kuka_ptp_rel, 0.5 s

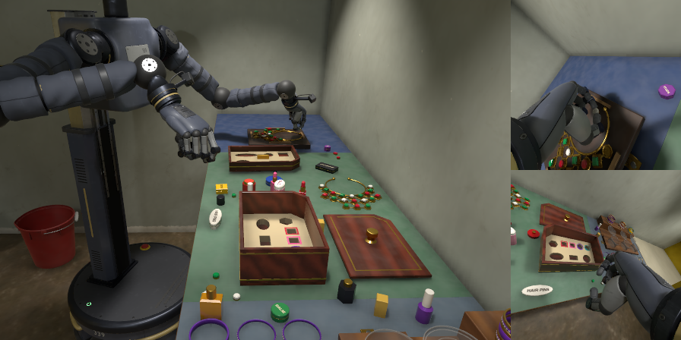R joints 32 77 -29 128 49 -79 60, 478 -364 982, 5 -2 -100, 96 -26 5, 16, tips 17 25 106, 17 68 108, 6 44 74, -10 40 66, -21 39 60. L joints 33 34 -21 86 0 -103 81, 573 440 840, 2 5 -100, -24 -97 -5, 2, tips 18 -34 106, 19 -58 108, 6 -44 64, -10 -41 57, -22 -40 52. Torso joints 683. Base. Camera 807 -1054 1290, -25 89 -39, 96 28 2

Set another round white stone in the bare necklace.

R: PTP_REL {A1 0.05, A2 -0.01, A3 0.02, A4 -0.12, A5 0.10, A6 0.02, A7 -0.12}
R: GRIP(15.7)
L: PTP_REL {A1 -12.77, A2 8.93, A3 9.92, A4 5.42, A5 4.68, A6 0.43, A7 4.54}
L: GRIP(0.0)
L: SET_ring({ring_x -0.5, ring_y -1.5, ring_z -1.4})
L: SET_little({little_x -0.5, little_y -1.2, little_z -1.0})
